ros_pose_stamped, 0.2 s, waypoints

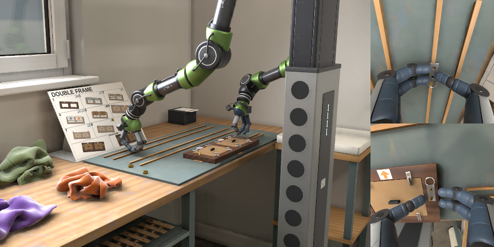R 262 -170 43, 0 7 -100, -1 -100 -7, 21, tips 0 -20 129, 12 18 130, -12 19 130. L 519 265 20, -4 0 -100, 100 0 -4, 7, tips 0 12 129, 12 -11 131, -12 -11 131. Base. Camera -673 1575 508, 57 -80 -21, -82 -58 0
right_pose: {position: {x: 0.2618, y: -0.1702, z: 0.0429}, orientation: {x: -0.999, y: 0.003, z: 0.002, w: 0.034}}
right_gripper: {position: 0.0211}
right_thumb: {thumb_x: 0.0000, thumb_y: -0.0196, thumb_z: 0.1293}
right_index: {index_x: 0.0115, index_y: 0.0185, index_z: 0.1303}
right_middle: {middle_x: -0.0115, middle_y: 0.0187, middle_z: 0.1304}
left_pose: {position: {x: 0.5186, y: 0.2646, z: 0.0197}, orientation: {x: -0.707, y: -0.707, z: 0.015, w: 0.013}}
left_gripper: {position: 0.0065}
left_thumb: {thumb_x: 0.0000, thumb_y: 0.0124, thumb_z: 0.1290}
left_index: {index_x: 0.0115, index_y: -0.0113, index_z: 0.1306}
left_middle: {middle_x: -0.0115, middle_y: -0.0111, middle_z: 0.1309}
base: {forward: 0.0000, left: 0.0000, turn_left: 0.000}

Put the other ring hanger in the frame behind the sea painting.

right_pose: {position: {x: 0.2617, y: -0.1703, z: 0.0428}, orientation: {x: -0.999, y: 0.003, z: 0.002, w: 0.034}}
right_gripper: {position: 0.0216}
right_thumb: {thumb_x: 0.0000, thumb_y: -0.0201, thumb_z: 0.1291}
right_index: {index_x: 0.0115, index_y: 0.0186, index_z: 0.1302}
right_middle: {middle_x: -0.0115, middle_y: 0.0185, middle_z: 0.1304}
left_pose: {position: {x: 0.5189, y: 0.2656, z: 0.0300}, orientation: {x: -0.707, y: -0.707, z: 0.014, w: 0.013}}
left_gripper: {position: 0.0000}
left_thumb: {thumb_x: 0.0000, thumb_y: 0.0074, thumb_z: 0.1260}
left_index: {index_x: 0.0115, index_y: -0.0076, index_z: 0.1284}
left_middle: {middle_x: -0.0115, middle_y: -0.0062, middle_z: 0.1286}
base: {forward: -0.0002, left: 0.0002, turn_left: 0.000}
